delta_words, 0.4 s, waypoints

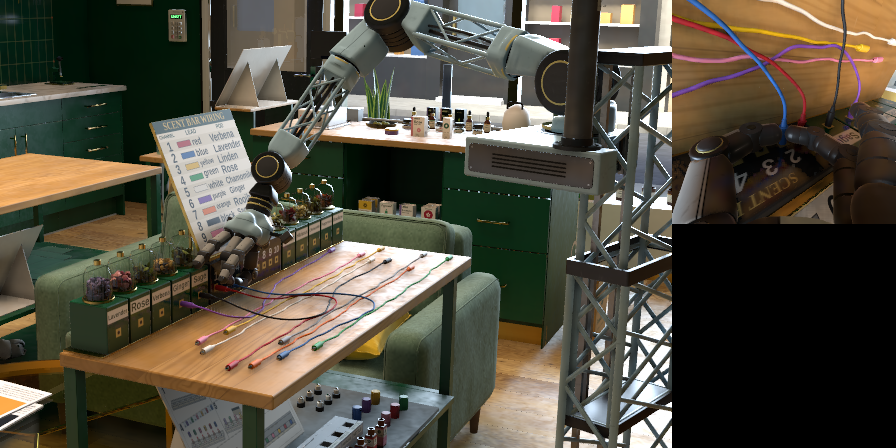R -225 648 2233, -30 85 -44, -34 -52 -78, 3, tips 0 -15 158, 30 95 176, 0 11 161, -30 116 163. Base. Camera 1569, 0 22 98, 100 -2 0

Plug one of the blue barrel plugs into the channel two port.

R left 2 away 1 tipaway 1 cw 1 tipright 1 close 3t500500501i500500500m500499500r500500501 B500500500
